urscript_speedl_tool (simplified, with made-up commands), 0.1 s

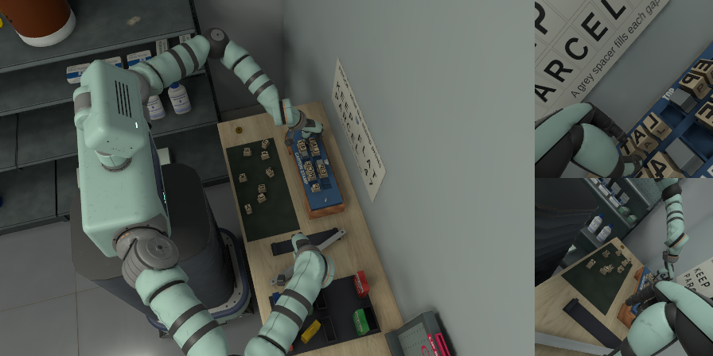R 36 1143 356, 0 100 0, -16 0 99, 60, tips 13 -11 103, 13 88 104, 5 36 63. L 98 1242 773, 0 100 0, -97 0 -23, 7, tips 14 -25 104, 13 -52 105, 6 -37 53. Base. Camera 1321, -4 89 45, 100 4 0

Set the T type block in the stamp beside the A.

right: speedl(in_tool([0.000, 0.000, 0.000, 0.00, 0.00, 0.00]), a=5)
right: rq_move(65)
right: set_thumb([0.000, 0.000, 0.000])
right: set_index([0.000, 0.000, 0.000])
right: set_middle([0.000, 0.000, 0.000])
left: speedl(in_tool([-0.004, -0.006, -0.001, 0.00, 0.00, 0.00]), a=5)
left: rq_move(229)
left: set_thumb([-0.001, 0.017, 0.005])
left: set_index([0.000, -0.017, 0.005])
left: set_middle([0.000, 0.000, 0.000])
set_base([0.000, 0.000, 0.00])
